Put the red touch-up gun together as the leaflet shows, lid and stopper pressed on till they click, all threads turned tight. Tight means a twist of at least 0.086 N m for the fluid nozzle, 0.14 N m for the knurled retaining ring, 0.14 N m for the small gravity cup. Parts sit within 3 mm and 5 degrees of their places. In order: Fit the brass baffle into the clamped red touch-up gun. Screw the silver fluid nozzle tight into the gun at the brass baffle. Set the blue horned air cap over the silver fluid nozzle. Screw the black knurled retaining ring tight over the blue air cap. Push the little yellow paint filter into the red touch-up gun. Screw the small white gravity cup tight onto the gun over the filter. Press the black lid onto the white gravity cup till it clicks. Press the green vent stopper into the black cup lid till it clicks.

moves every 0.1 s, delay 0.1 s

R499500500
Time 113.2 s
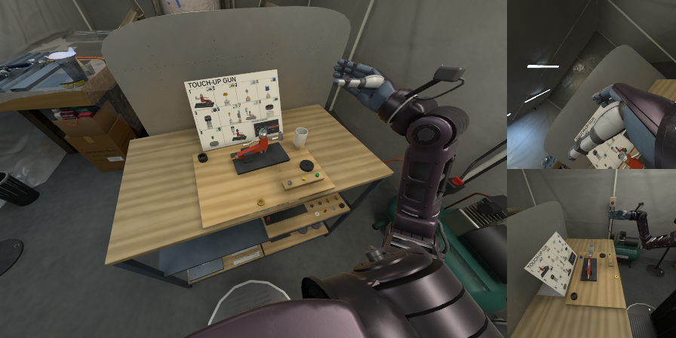C550 R548537347407489535536499593081t513490603i518589604m503590605r489590602l476588586e589601277

B502500494
B508501479
B516503461
B521504450
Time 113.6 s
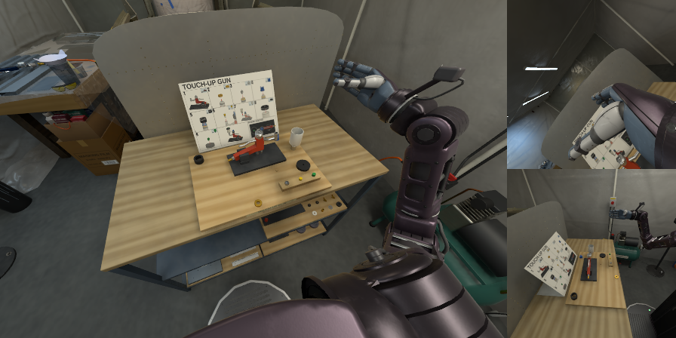C550 R548537347407489535536499593081t513490603i518589604m503590605r489590602l476588586e589601278

B522503447
B519503452
R500499499 B513502467
B506501486
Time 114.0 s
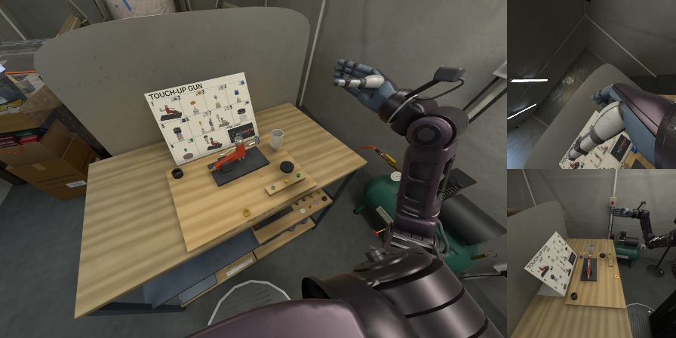C551 R548537347407489535536500593081t513490603i518589604m503590605r489590602l476588586e589601277

hold
hold
hold
hold
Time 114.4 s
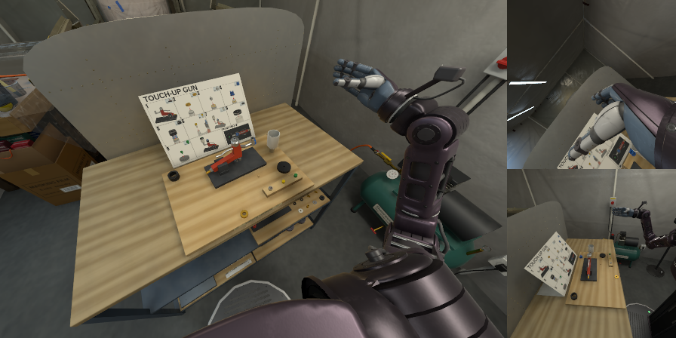C550 R548537347407489535536499593081t513490603i518589604m503590605r489590602l476588586e589601277

hold
Rm500499500
Ri498500500m500487500r500493501l500499501
Ri497500500m500460488r500468497l501483506
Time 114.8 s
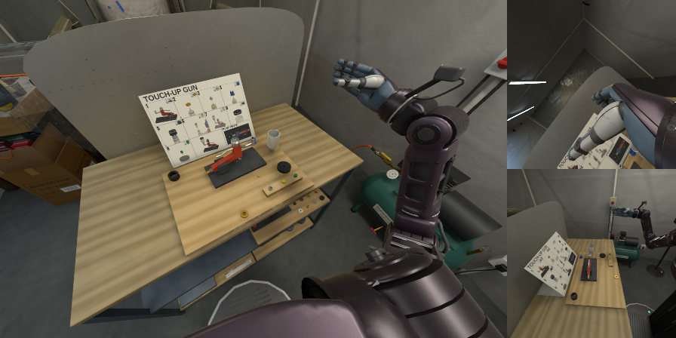C550 R548537347407489535536499593081t513490603i517589604m503581605r489585603l476587586e589601277

Ri496500500m501453471r501447475l505456499
Ri497500500m502464460r502455458l506447476
Rm502485469r501477462l504465460
Ri499500500r501495479l502487468
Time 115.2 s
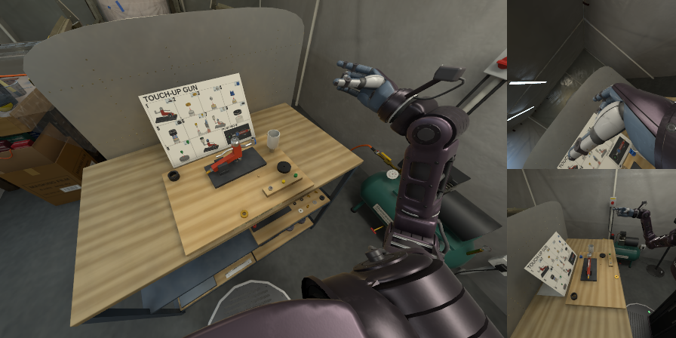C550 R548537347407489535536499593061t513490603i513589604m505538567r491534565l482532567e589601277

Rl500500485
Rl501500497
Rr500500498l500500498
R495498499500499500500
R488496499501497499500r500500498
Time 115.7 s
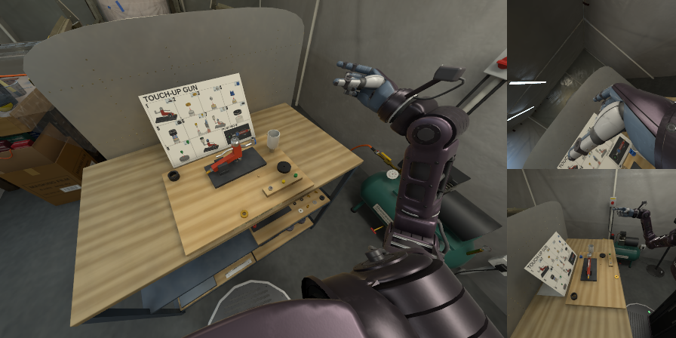C550 R548537347407489535536499593061t513489603i513589604m505537563r492533558l482532552e589601277

R480494499501495498500r500500498e497497510
R473492498502492498500l500501499e495496515
R466490496502490497500e494494518
R460488493503489496500r500501499e494490521
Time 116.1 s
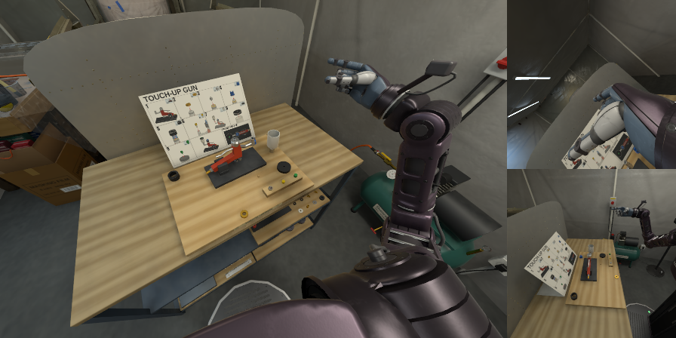C550 R539534346404491527527497596061t513489603i513589604m505537563r492533556l482532551e587599283

R455486490504487495500e493487524
R451486486504485494500e492484526
R447486482504484492500e492480528
R445488478505484490500
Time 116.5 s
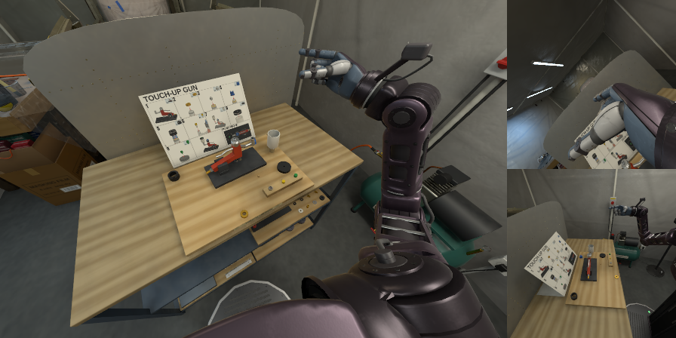C551 R521529341400497509509491599061t513489603i513589604m505537563r492534555l482533550e584592294

R444490473505484488500
R446493470506484486500e493468527
R450497468506485485500e495464524
R454502467506486483500e496460521
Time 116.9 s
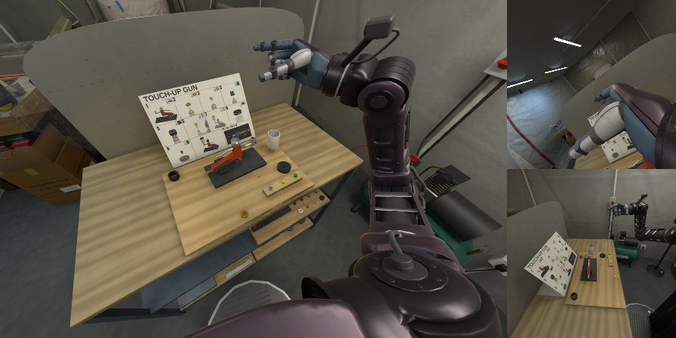C551 R497526329403517485482483597061t513489603i513589604m505537563r492534555l482533550e581580305

R459507467506488481500e497457518
R465511469506490480500e497457515
R472516472506492480500e499456510
R478520475505494479500e502454506
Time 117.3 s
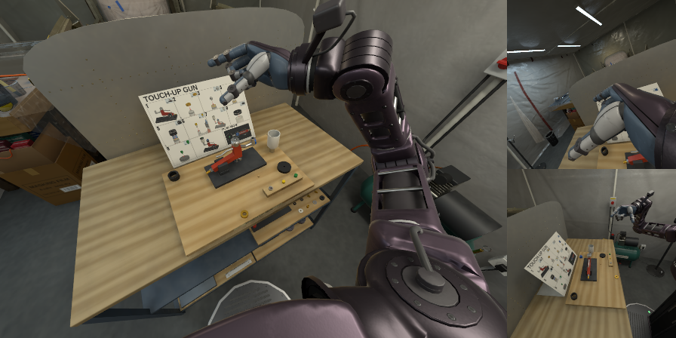C551 R485531318412540475466483592061t513489603i513589604m505537563r492534555l482533550e580563311

R486523481505497479500e503456502
R493524486505499479500
R499524490504501480500e507459494
R504523495503502481500e511457489
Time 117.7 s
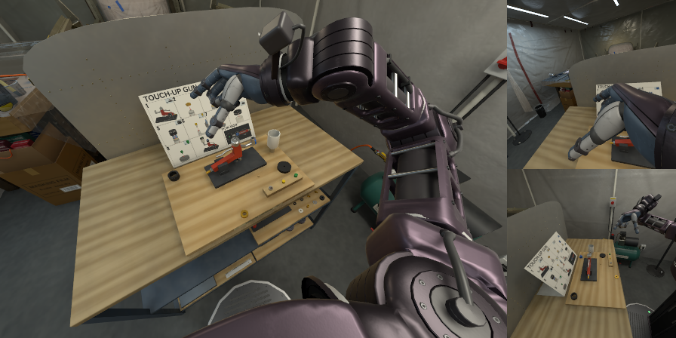C551 R480541311428565475458488590061t513489603i513589604m505537563r492534555l482533550e580547312

R510521498503504483500e512462486
R513520500502505484500e508471488
R514517502502506486500e508473487
R515515503501507487500e510475486
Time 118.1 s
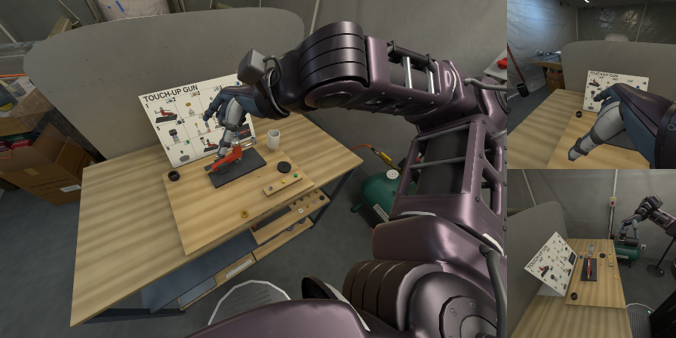C551 R485550311444580481461494592061t513489603i513589604m505537563r492534555l482533550e584534307

R516513503501507489500e508480486
R515511504501506491500e508484487
R514509504500505492500e507487488
R512507503500505494500e505490490
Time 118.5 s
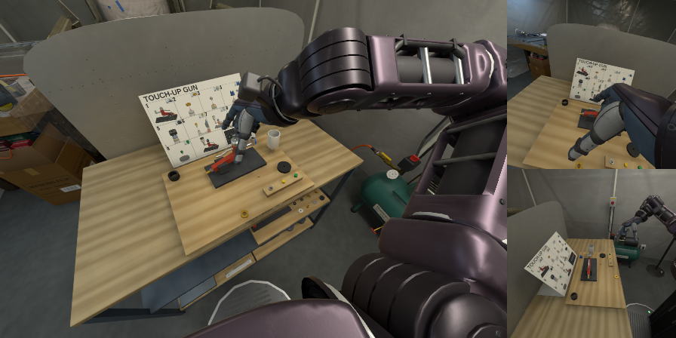C550 R492555313454588487469498595061t513489603i513589604m505537563r492534555l482533550e587527302

R510505502500505495500e505492492
R507503501e504495493
R504502500500502498500e503497495
hold
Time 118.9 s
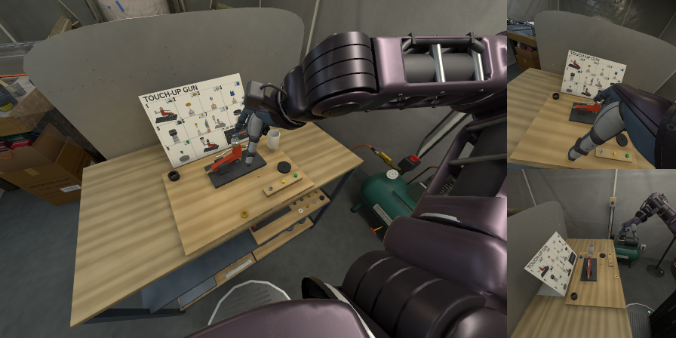C550 R496557314458590489474500596061t513489603i513589604m505537563r492534555l482533550e589524299

R500500500
hold
R499500499
hold
R499501499
R499506499e501506500
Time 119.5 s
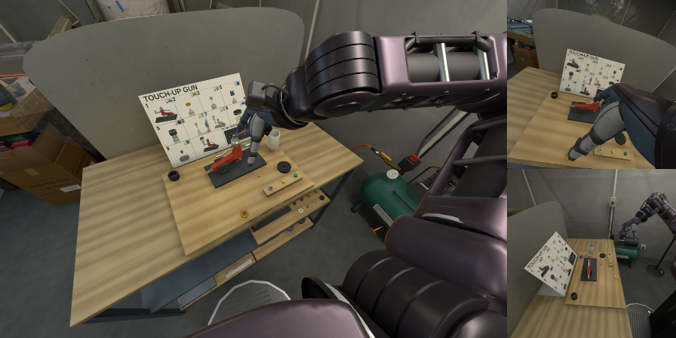C551 R497557314459590489474500597061t513489603i513589604m505537563r492534555l482533550e589524299

R499514500e501514500
R499521500e500520500
R499524500e500522500
R499521499e500521500
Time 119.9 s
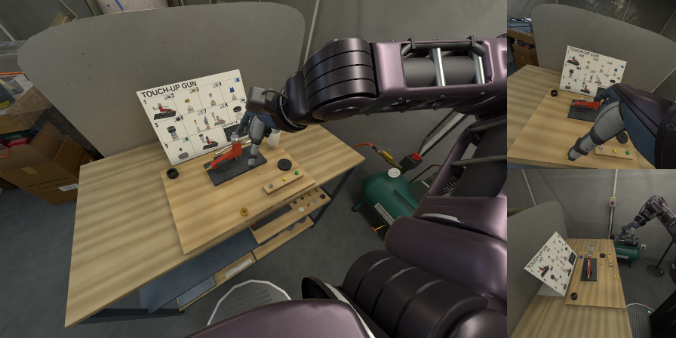C551 R497559314459591489474500597061t513489603i513589604m505537563r492534555l482533550e589525299

R499514499e500518499
R499506499e500511498
hold
hold
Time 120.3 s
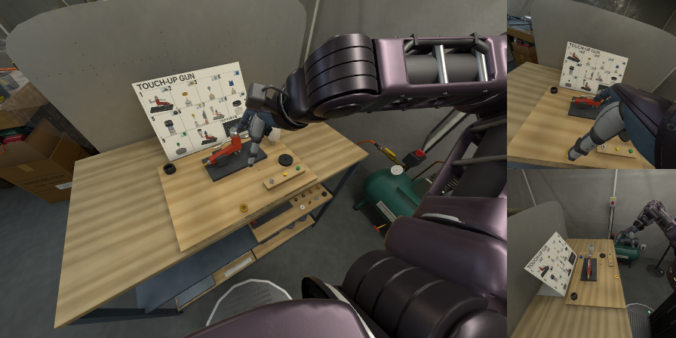C551 R497557314459590489475500597061t513489603i513589604m505537563r492534555l482533550e589524299

hold
hold
R499510500500496500500t500503501i500497501
R498522501500492500500t500509500i500490499
R498535503500488499500t500511496i500489496
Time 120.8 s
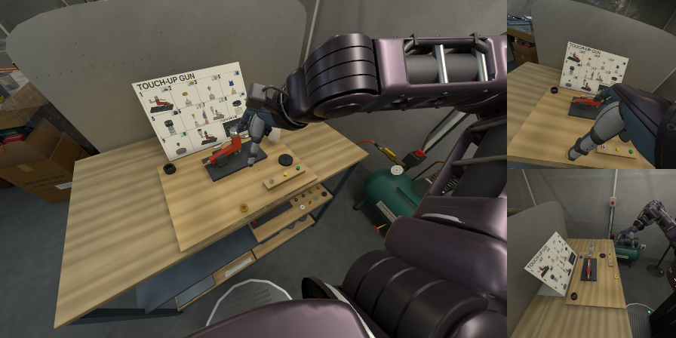C550 R497560314459591488471500596059t513491604i513587604m505537563r492534555l482533550e590527299

R498544504500485499500t500512492i500487488
R499551503500483500500t500512487i500489488
R499553502500483500500t500512490i500490492e508527501
R499552502500483500500t500506498i500497500m500500499
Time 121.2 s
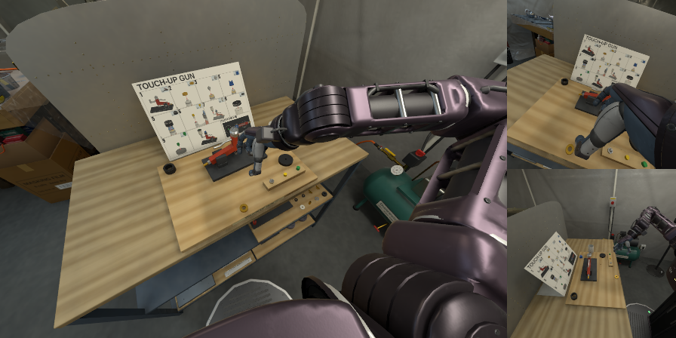C551 R496581315464591478449500586031t513509593i513568592m505537563r492534555l482533550e592538301

R498552502500482500500t501516497i502485496m500500497r500500498l500500498
R498552503500482500500t500503498i500497498m500499500r500499500l501500500
R498552503500483500500t501515493i502486493m500500499r500500499l500500499
R498552503501483500500t500495499i499506501m500500501r500500501l500500501e490514511
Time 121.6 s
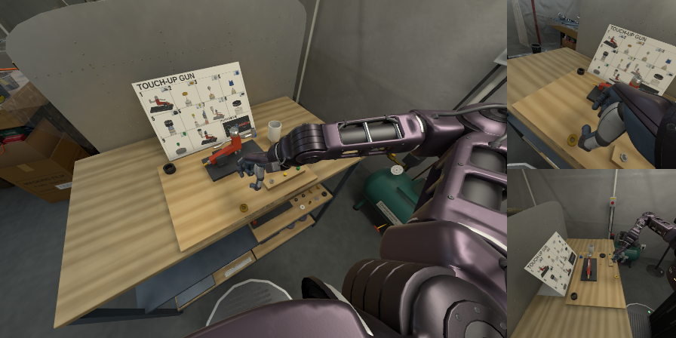C551 R496599316469591471432500573017t513519591i514560590m505536562r492533555l482533549e591547304

R498548502501484500500e486509513
R497538499500489500500
R497527497500494500500
R497514497
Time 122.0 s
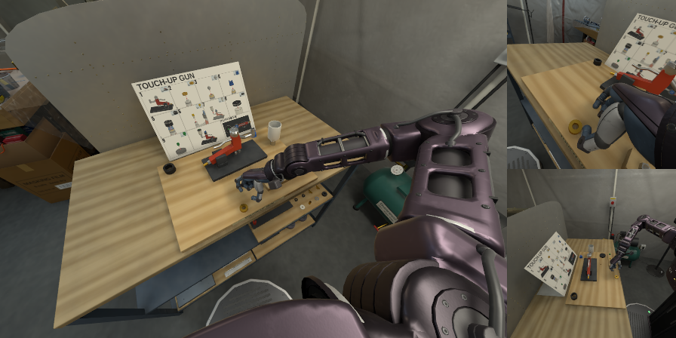C551 R496617316475590465419500559023t513515590i513564591m505537562r492534555l482533550e585551308

R498504498
hold
hold
hold
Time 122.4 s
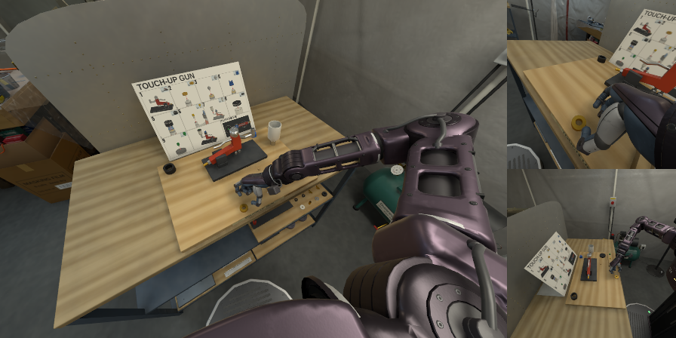C551 R495619316475591466418500558024t513514590i513564592m505537562r492534555l482533550e585552308

hold
hold
R499499499
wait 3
R497507496
R495515493
R494518492
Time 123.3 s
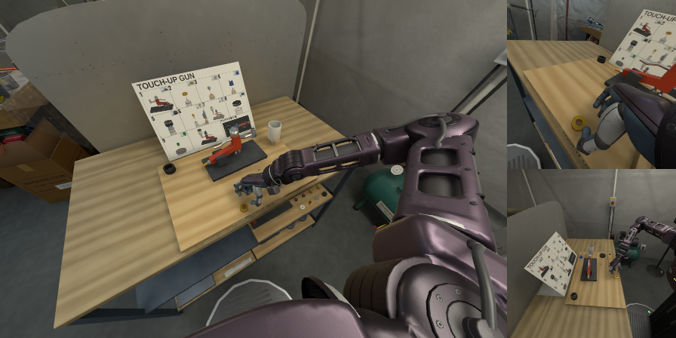C551 R495621315475591466418500558024t513514590i513564592m505537562r492534555l482533550e584554309

R495516493
R496514494
R496512495
R497507496
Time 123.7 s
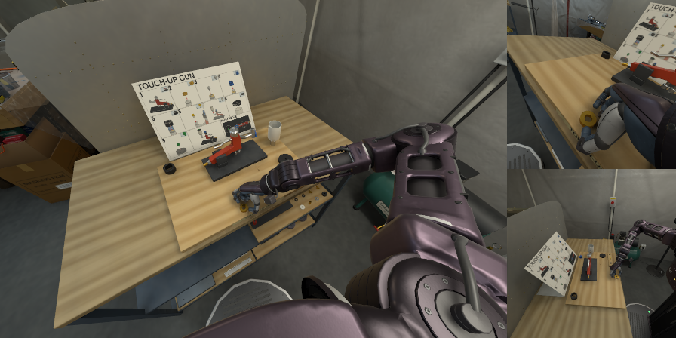C551 R493627312476591465418500558024t513514590i513564592m505537562r492534555l482533550e583559310

hold
hold
Rt501504500i501495500
hold
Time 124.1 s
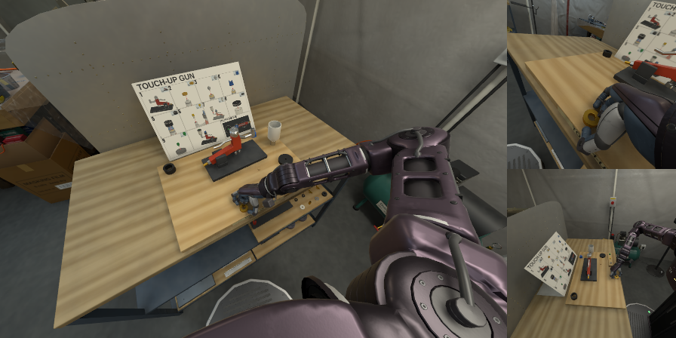C551 R493628312475591466418500558021t514515590i514562591m505537562r492534555l482533550e583560310

hold
Rt500503500i500495500
hold
Ri500496500
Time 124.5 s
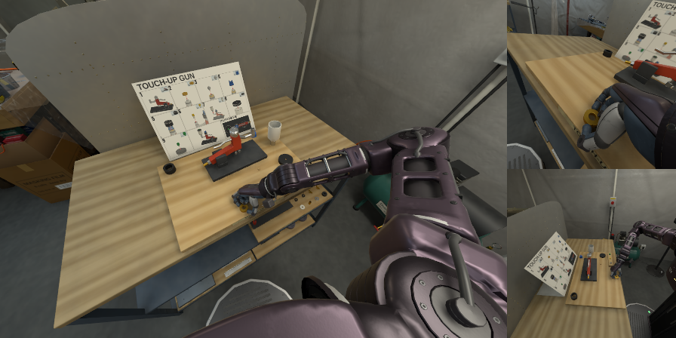C551 R493628312476591466418500558016t514518590i514557591m505537562r492534555l482533550e583560310

Rt500503500i501496500
Rt500504500i500500501
Rt499502500i500499500
Rt499503499i500496498m500500498r500500498l501500498
